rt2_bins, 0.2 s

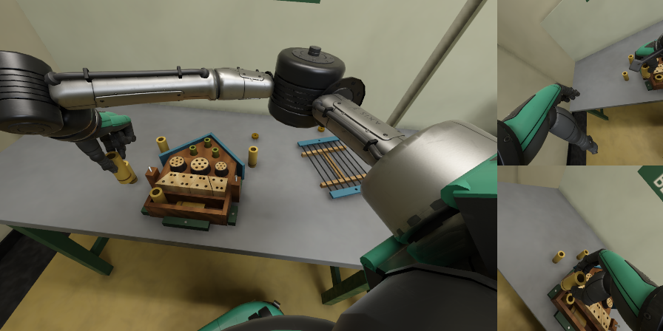R 488 62 196, -1 1 -100, 97 -25 -1, 24, tips 16 28 124, 24 67 125, 7 65 126, -10 42 57, -22 41 52. L 410 331 397, 0 0 -100, -99 16 0, 96, tips 15 12 123, 21 -106 124, 4 -106 125, -13 -107 122, -28 -104 102. Base. Head -28 43. Camera 114 -38 505, 58 -34 -74, -46 -88 4

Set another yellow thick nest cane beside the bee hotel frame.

0 149 162 116 128 127 128 231 128 127 128 128 128 128 128 128 128 128 127 129 128 127 128 128 128 128 128 128 128 0 128 128 128 128 128 128 128 128 128 128 128 128 128 128 128 128 128 128 128 128
